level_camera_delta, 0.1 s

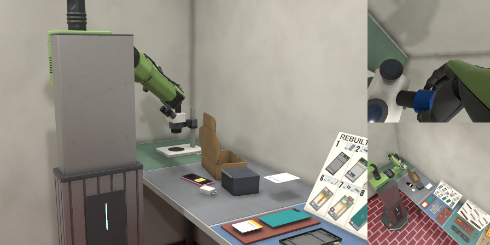R -35 277 2047, 71 70 2, -5 1 100, 37, tips 16 20 124, 24 73 125, 6 72 125, -10 43 56. Base. Camera 561, 0 19 98, 100 0 0

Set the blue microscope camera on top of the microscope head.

R500501500500500500504t500497500i500503500m500502500r500500500 B500500500
